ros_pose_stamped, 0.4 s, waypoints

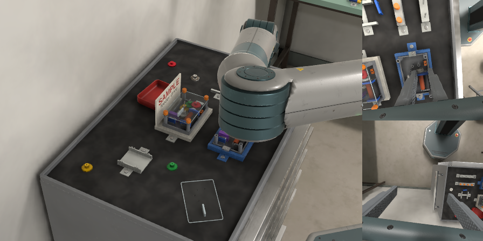R 472 -224 416, 0 0 -100, 0 100 0, 128. L 451 280 40, -1 0 -100, -100 -9 1, 27. Base. Camera 121 1153 858, 38 -65 -66, -85 -53 3
right_pose: {position: {x: 0.4719, y: -0.2240, z: 0.4158}, orientation: {x: 0.000, y: -1.000, z: 0.000, w: 0.001}}
right_gripper: {position: 0.1280}
left_pose: {position: {x: 0.4510, y: 0.2801, z: 0.0404}, orientation: {x: 0.737, y: -0.676, z: -0.003, w: 0.001}}
left_gripper: {position: 0.0273}
base: {forward: 0.0000, left: 0.0000, turn_left: 0.000}

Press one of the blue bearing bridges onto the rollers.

right_pose: {position: {x: 0.4713, y: -0.2241, z: 0.4161}, orientation: {x: 0.000, y: -1.000, z: 0.000, w: 0.000}}
left_pose: {position: {x: 0.4516, y: 0.2800, z: 0.0423}, orientation: {x: 0.737, y: -0.676, z: 0.002, w: 0.001}}
left_gripper: {position: 0.0373}
base: {forward: 0.0000, left: 0.0001, turn_left: 0.000}
